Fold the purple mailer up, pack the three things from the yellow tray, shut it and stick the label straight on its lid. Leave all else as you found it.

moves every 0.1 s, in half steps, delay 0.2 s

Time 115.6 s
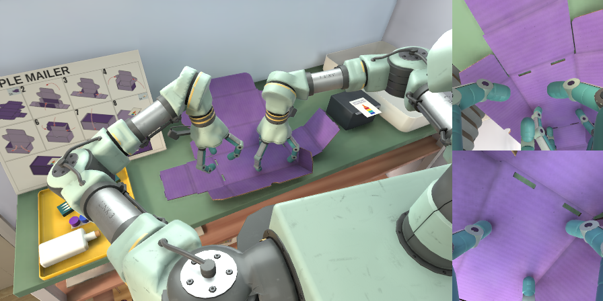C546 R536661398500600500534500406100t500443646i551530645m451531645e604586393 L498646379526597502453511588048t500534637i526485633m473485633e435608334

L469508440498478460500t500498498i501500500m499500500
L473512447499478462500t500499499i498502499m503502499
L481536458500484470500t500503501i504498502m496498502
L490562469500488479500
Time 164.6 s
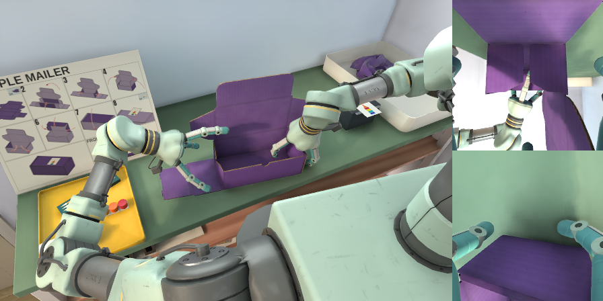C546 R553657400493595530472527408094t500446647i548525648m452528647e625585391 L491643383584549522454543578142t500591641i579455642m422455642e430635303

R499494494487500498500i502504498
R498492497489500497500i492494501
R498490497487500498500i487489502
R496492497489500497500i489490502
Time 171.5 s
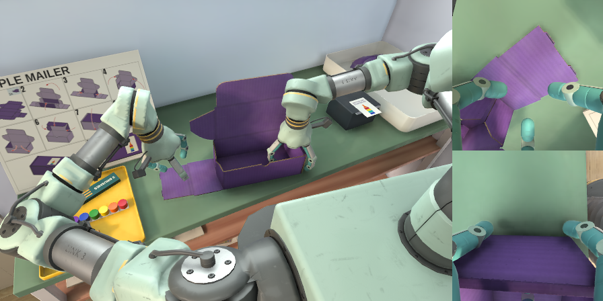C546 R551659397509599511473513405094t500445647i549528647m453527646e614584393 L469649376524596514404525492054t500535637i530483637m470483638e422614310

L478520489484482513500t500496495m501501498
L478530489487486510500t500498500i498501499m501500500
Rm472512496 L480542488492490507500t500497501i494504497m505503497
L483548491t500499500i501500500m501500500
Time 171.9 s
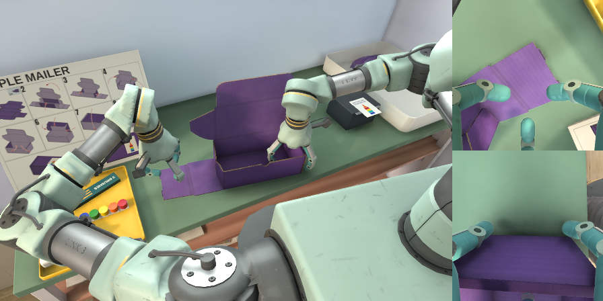C546 R551659397509599511473513405094t500445647i548528647m453527646e614584393 L465652374514599505404515478046t500532633i526485633m473485633e422612312

Ri499500500 L490544494t500499499i499501499m503501499
L494532497t500500499i503498501m498499501
L497518499
L498508501
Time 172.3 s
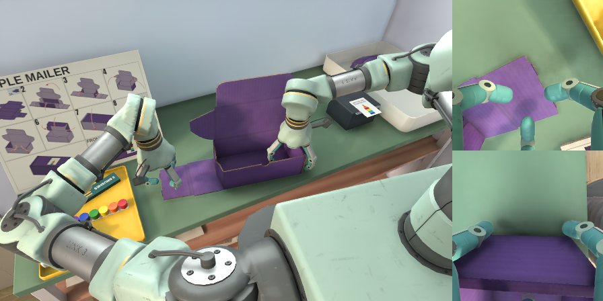C546 R551659397509599511473513405094t500445647i548528647m453527646e614584393 L462660373512599503404512474041t500530633i524486632m476486632e422615310

Ri500499500
hold
hold
L500504500
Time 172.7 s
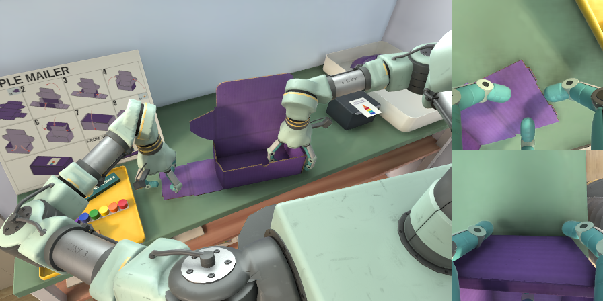C546 R551659397509599511473513405094t500445647i548527647m453527646e614584393 L462661373512599503404512474044t500530633i526485632m474485632e422615310

L500510500
Ri500501500 L500516500498500501500
L501516502
L505512502
L511506503
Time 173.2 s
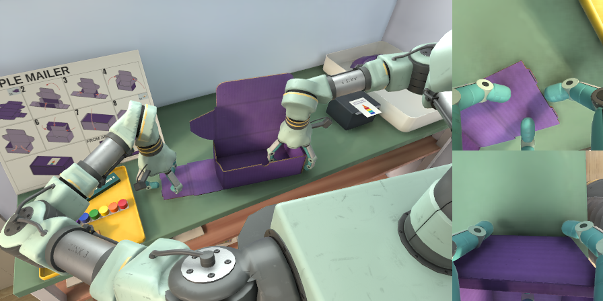C546 R551659397509599511473513405094t500445647i548527647m453527646e614584393 L462663373512599503404512474044t500530633i526485632m474485632e422616310

L515502503
L516498505
L511492503503500496500t500501500
L508484502504502491500
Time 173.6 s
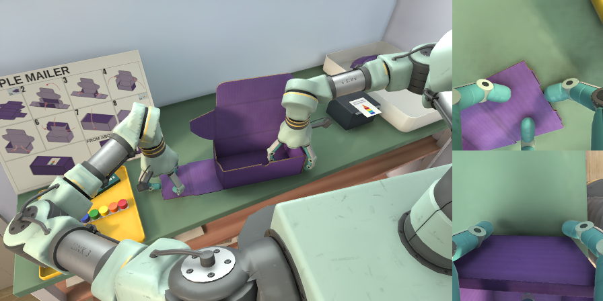C546 R551659397509599511473513405094t500445647i548528647m453527646e614584393 L464664373511599503404512474044t500530633i526485632m474485632e423617312

Ri499500500 L505478502507502487500t500498499
Rm480510497 L505474502506500483500t500497499e497512483
Ri499500500m485509498 L507474501509500479500t500496498
Rm491506500 L507472501509500475500t500494498
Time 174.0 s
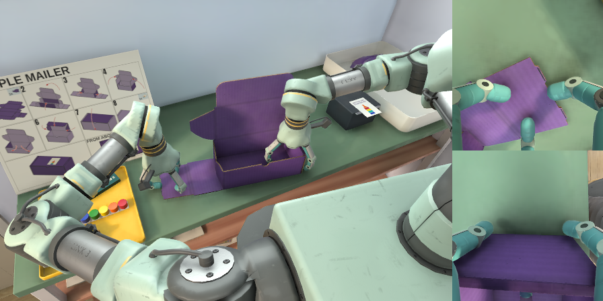C546 R551659397508599512473513405102t500445647i549528647m442530645e614584393 L465662374515599504404515475047t500534634i526485632m474485632e423617311

Rm497503501 L507470501512502468500t500493498
Ri498500500m503501502 L510466501514502463500t500492497
Rm508499503 L513466502513502458500t500491497
Ri497500500m512497503 L515466503515502457500t500490497
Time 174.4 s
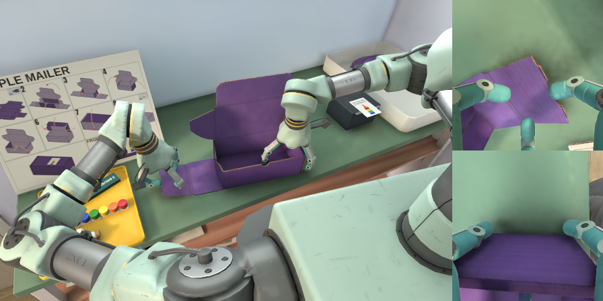C546 R550659397508599511473513405109t500445647i549528646m432534644e614584393 L465658374527596509407528476048t500535634i526485632m474485632e422619306

Rm515496504 L520468503515502457500
Ri496501501m519495504 L523468504517504456500t500490498
Rm522494504 L531470506517504456500t500492500
Ri495501501m526493503 L536468507515504457500t500496502
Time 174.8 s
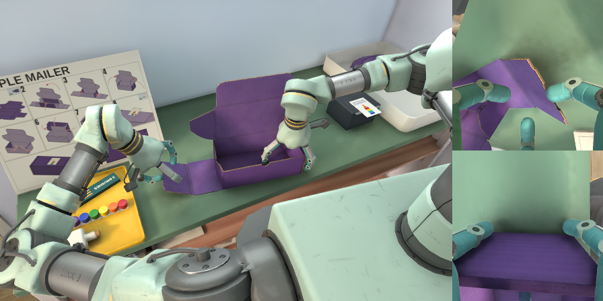C546 R550659397507599511473513404109t500445647i550527646m433534644e614584393 L466652374548586516416550479045t500531631i526485632m474485632e421623300

Ri494501501m529491503 L546470509511502471500t500500503
Rm531491502 L552470512t500504505
Ri493501501m531491502 L555476513501500497500t500507506
Rm530491501 L545480512499500503500t500509506
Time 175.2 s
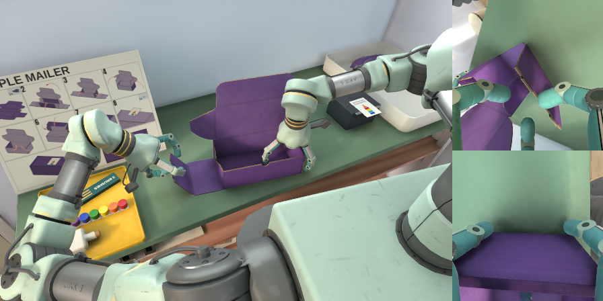C546 R550659397507599511473513404106t500445647i550528646m438533645e614584393 L471646375566572522429569486038t500521628i526485632m474485632e423628297

Rm528491500 L521478504498500505500t500509505
Ri494501501m525492500 L489476497498500508500t500509504
L455484488496498514500t500508504
Rm513496501 L430500481495498516500t500505502
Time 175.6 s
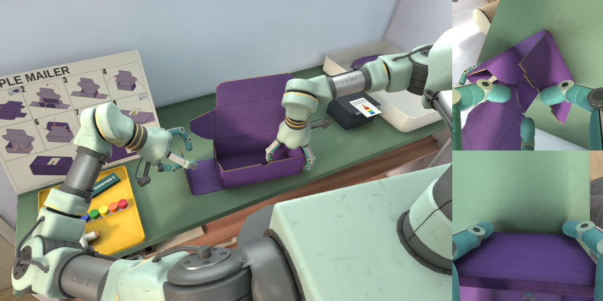C546 R550659397507599511474513404094t500445647i549528647m454528646e614584393 L479642377566572522429569486042t500526632i526485632m474485632e425628302

Ri494500501m507498501 L424528478492498518500t500501500
Rm501500502 L428550481491500517500t500498498
Rm496502502 L444558485490500515500t500497497
Rm492504503 L459554488491500512500
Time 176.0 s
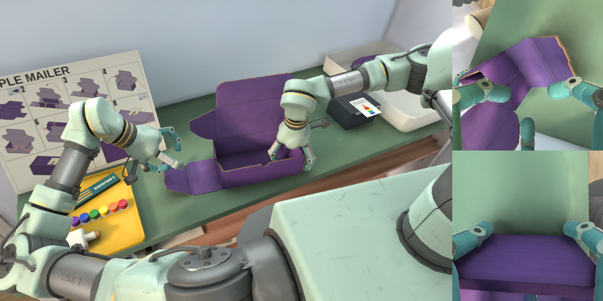C546 R551660397509599511474513404083t500445647i548528647m470523645e613584393 L468643374558579520423562483047t500534635i526485632m474485632e420621298

Ri495500500m488506503 L478534494
Rm484507503 L489516497t500499500
Ri497499500m481508503
Ri498499500m478509502
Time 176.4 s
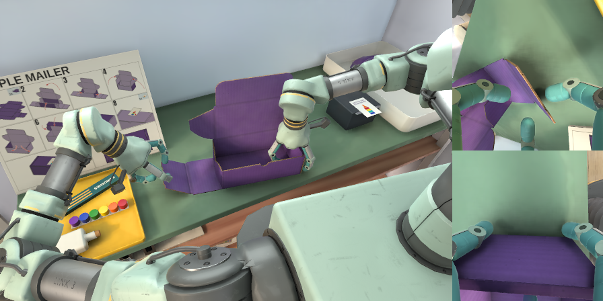C546 R550660397510599511474513404082t500445647i546529647m470522645e612584393 L461651372554583517420556481045t500531632i526485632m474485632e419621296

Ri499499500m475510502
Ri500499500m472511501
Ri501499500m469512500
Ri501500500m466513500
Ri502500500m463514499
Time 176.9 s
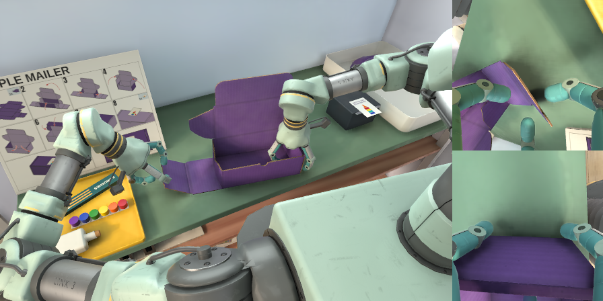C546 R551660397511599511473514405082t500445647i545528647m468523645e612583393 L460651372553583516419556480044t500530633i526485632m474485632e419621296

Rm460515498
Ri502501500m458516497
Rm461515495 L500500500
hold
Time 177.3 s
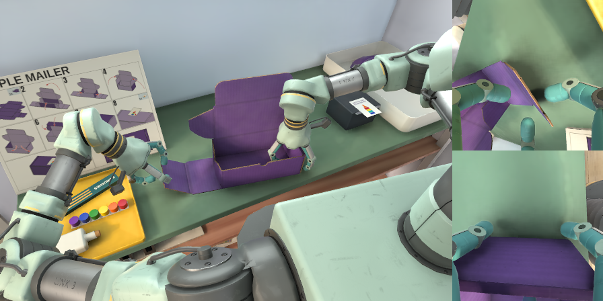C546 R551659397510599511473514405090t500445647i546527647m457525646e613583393 L460651372553583517419556480044t500530633i526485632m474485632e419621296

Ri501500500m480510496 L503502501
Rm491505499 L504510503499500503500
R504516495501500490500m503502502 L506518503
Rm513498505 L511528508500502504500
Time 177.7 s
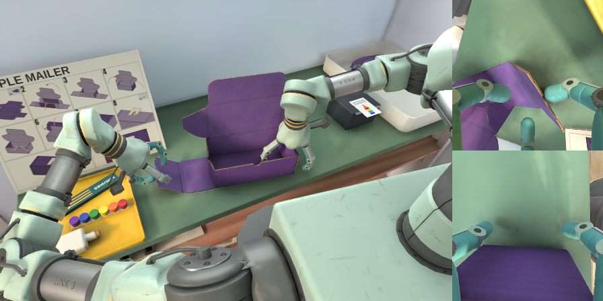C546 R550660397508599512473514405114t500445647i547528647m424536641e613584393 L460652373553583516419556480044t500530633i526485632m474485632e419621296

Rm519496506 L517532511
Rm524494507 L530522513501502497500
Rm529492507 L539510513502502492500e520530516
Rm534490507 L545500512504500486500
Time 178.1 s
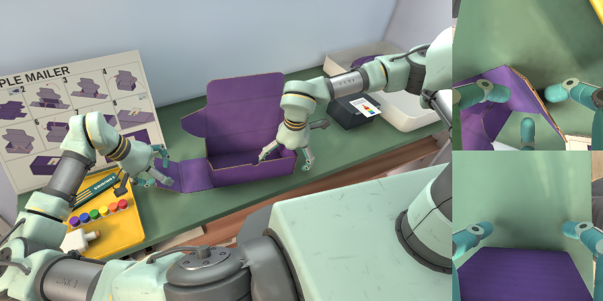C546 R550660397508599512473514405114t500445647i548527647m423537641e613584393 L461656374552584516418554481044t500530633i526485632m474485632e420623297

Rm536486506 L547496511505500484500
Rm539485504 L541496507504500486500
Rm537487502 L533494507504500486500
Rm533490500 L525486504505500488500
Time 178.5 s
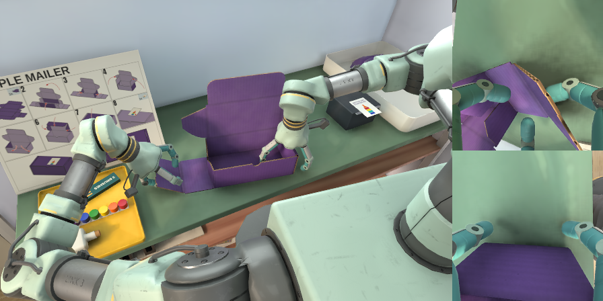C546 R549659397507599512472514405104t500445647i548527647m438532645e613584393 L469657376558580517422561482044t500530633i526485632m474485632e424629299

Rm525494500 L520476503506500490500
Rm515498501 L515466503509502491500
Rm505501502 L512464500509502491500
Rm496504504 L510462501509502491500
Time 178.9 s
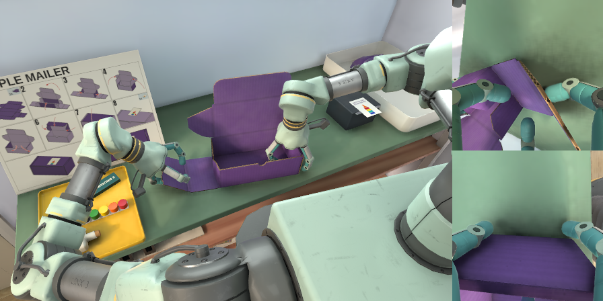C546 R550660397509599512473514405082t500445647i548528647m470520644e612584393 L473655377563575519427566484044t500530633i526485632m474485632e425630299

Rm489508505 L512462500509500491500
R505512497m484510505 L519454501510500494500
Rm479512505 L529446502512500498500
Rm474514504 L537440505512500500500
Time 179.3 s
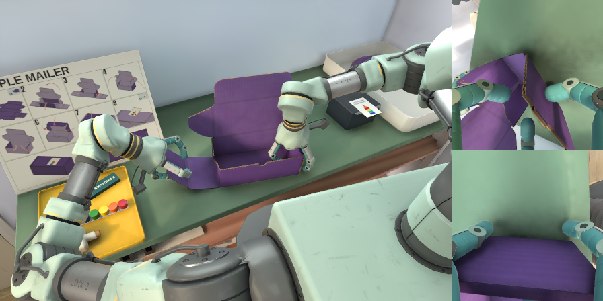C546 R550660397511599512473515405078t500445647i548528647m476519644e612584393 L475649377567571523430570488045t500531633i526485632m474485632e425630298

Rm470516503 L543440508513500502500
Rm465518502 L549446510511500503500
Rm461519501 L551452510511500503500
Rm458520500 L557458512508500502500
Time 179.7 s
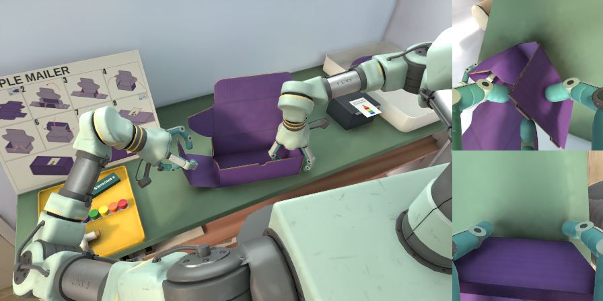C546 R551660397512599512473515405080t500445647i548528647m474520644e612583393 L481640378567569527430571493045t500531633i526485632m474485632e425629302

Rm457520498 L560462513507500501500t500499499
Rm458519496 L563470515
Rm461519495 L563476515
L556482515
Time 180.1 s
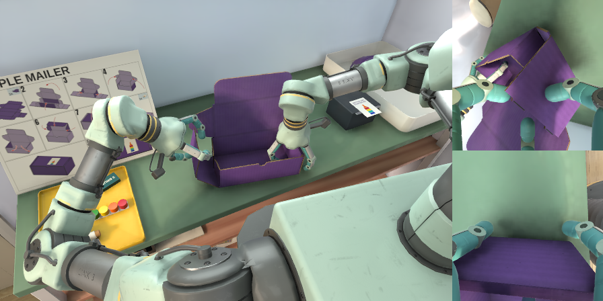C546 R551659397511599512473515405088t500445647i548528647m462524645e612583393 L488633380566569531429570496045t500531633i526485632m474485632e427629306

L540486510
L505492502
Rm483510497 L468496492e490498485
Rm491507499 L430500481e473492460
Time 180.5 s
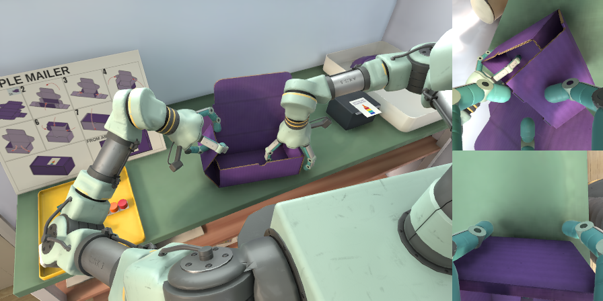C546 R551659397509599512473514405102t500445647i548528647m442532644e613583393 L498630383566568531429570497044t500530632i526485632m474485632e431629313

Rm501502502 L409502475497500499500t500500501
Rm511497505 L398496472
Rm518493506 L401488475495500498500
Rm523491506 L415478479
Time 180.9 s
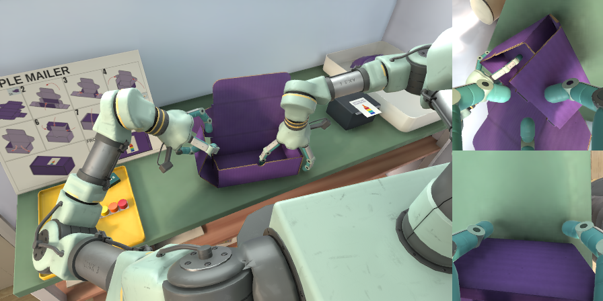C546 R550660397508599512473514405115t500445647i548528647m424541641e613584393 L487630380566568531429570496044t500530632i526485632m474485632e426627306

Rm528489506 L437476485495500498500
Rm532487506 L463480491
Rm536485505
Rm538484504
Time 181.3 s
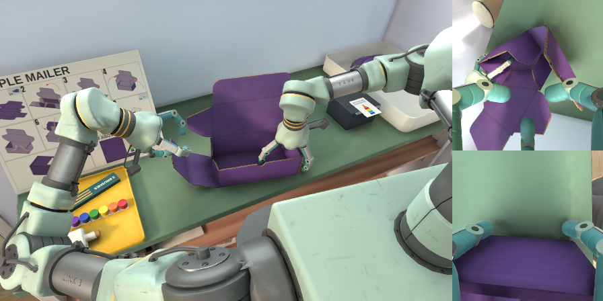C546 R549660397508599512473514405113t500445647i548528647m427539642e613584393 L474628377567568529430571495044t500530633i526485632m474485632e421623301

Rm538483503
Rm537484501
Rm534485500
Rm529487499
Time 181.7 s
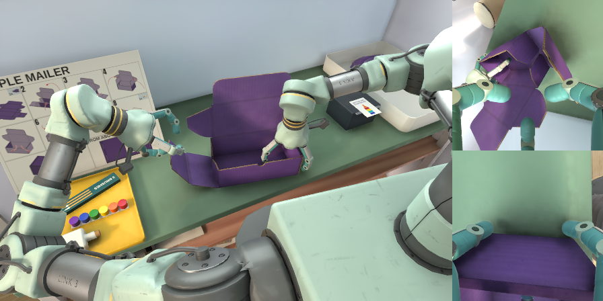C546 R549659397507599512473514405100t500445647i548528647m446531645e613584393 L472626376567568529430571494044t500530633i526485632m474485632e421621300

Rm520491499 L504498500
Rm510496501 L507498501
Rm502500503
Rm495503504
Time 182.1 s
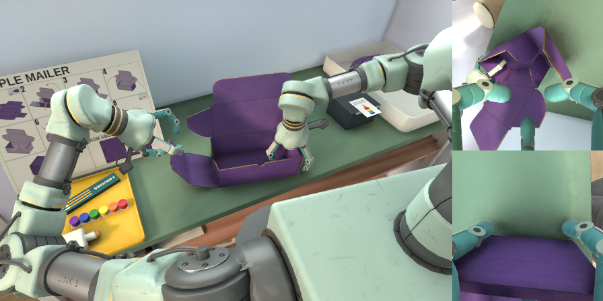C546 R550660397510599512473514405080t500445647i548528647m473518644e612584393 L472627376567568529430571494044t500530633i526485632m474485632e421621300

Rm488507505
Rm482509505
Rm478512505
Rm473514505
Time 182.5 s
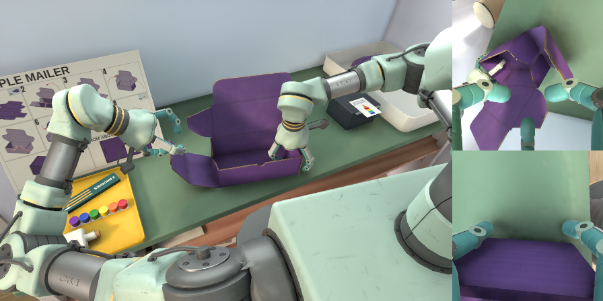C546 R550660397511599512473515405077t500445647i548528647m476516643e612584393 L473626376567568529430571494044t500530633i526485632m474485632e421621300

Rm469516504
Rm465518503
Rm461520501
Rm458522499
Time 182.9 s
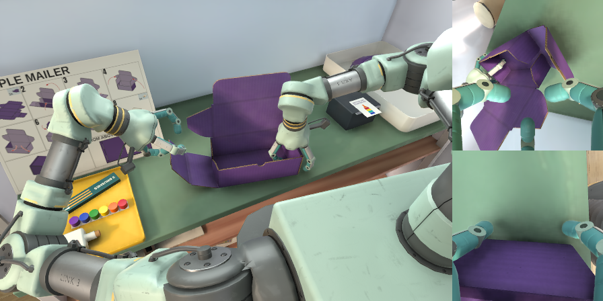C546 R551660397512599512473515405079t500445647i548528647m473517644e612583393 L473626376567568529430571494044t500530633i526485632m474485632e421622300

Rm455523497
Rm457523496
Rm460522495
Rm465520494 L500498500501502502500t500503501i503498503m497498503
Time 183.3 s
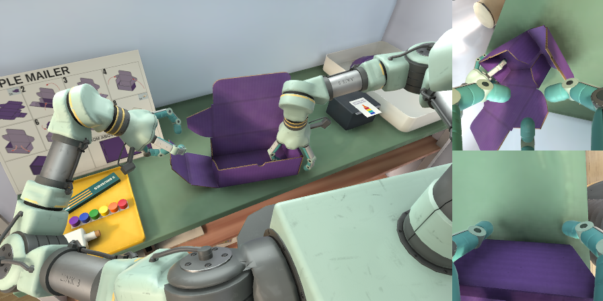C546 R551659397511599512473515405087t500445647i548528647m462522645e612583393 L473626376567569529430571494044t500530633i526485632m474485632e421622300

L493500499501508506500t500506506i511494512m489494512
Rm483511496 L485502497502514512500t500517513i516491513m484491513
Rm495505499 L473502497502522520500t500516511i513492509m487492509
Rm505500503 L466500496505530525500i507496504
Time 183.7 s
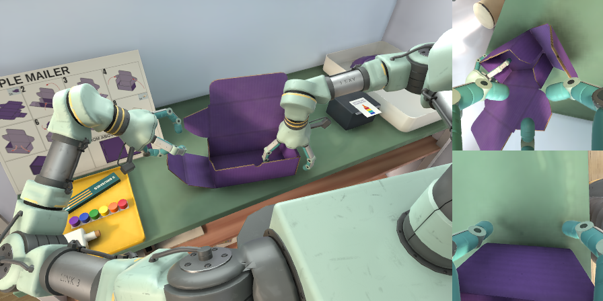C546 R550660397509599512473514405112t500445647i548528647m429539641e613584393 L472627376566570527429570496059t500535637i533481640m467481640e420620301

Rm515495506 L461498499505534529500t500504502m497498501
Rm521492508 L461498499506538531500t500501500
Rm526489508 L460498502504538532500t500502500
Rm531486508 L461500503504538532500
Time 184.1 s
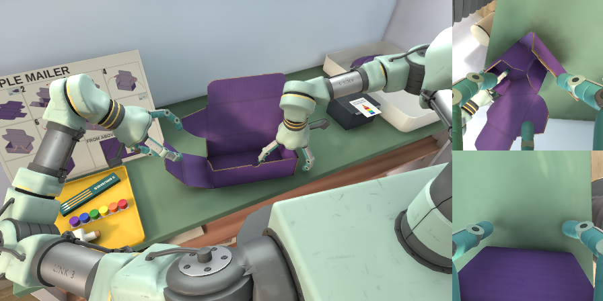C546 R550660397509599512473514405117t500445647i548528647m423542639e613584393 L467627376561577520421561508083t500549647i543475647m457475646e418614303

Rm536484507 L463498507504536532500
Rm540482506 L464498506506536531500
Rm541481504 L465496508507536533500
Rm540481502 L465496508506536531500
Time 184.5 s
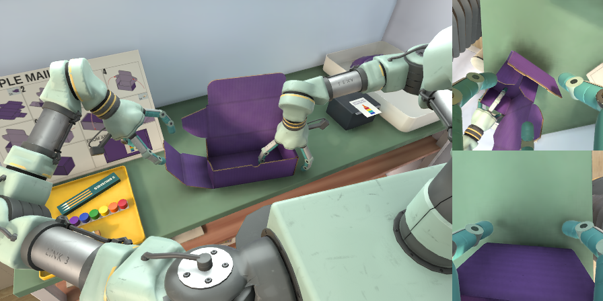C546 R549660397508599512473514405110t500445647i548528647m432538643e613584393 L459628376548587509415544530085t500550647i544475647m456475646e417602308

Rm538482500 L466494512504536532500
Rm533484499 L468494513504536532500
L472496516504538532500
Rm515494500 L476498514507538533500
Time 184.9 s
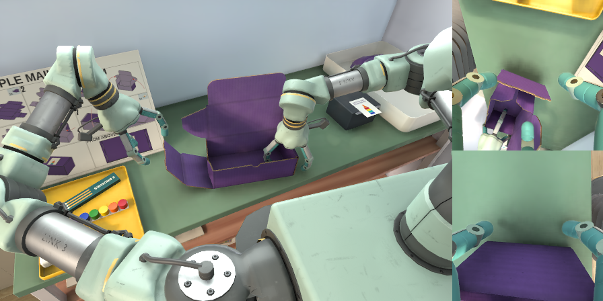C546 R549660397508599512473514405090t500445647i548528647m459525645e613584393 L452628378533594503417527549085t500550647i544475647m456475646e418594312

Rm505499502 L481498515506536531500
Rm497503503 L485502515504534532500
Rm490506505 L489522513500526537500
Rm484509505 L491546509496518539500
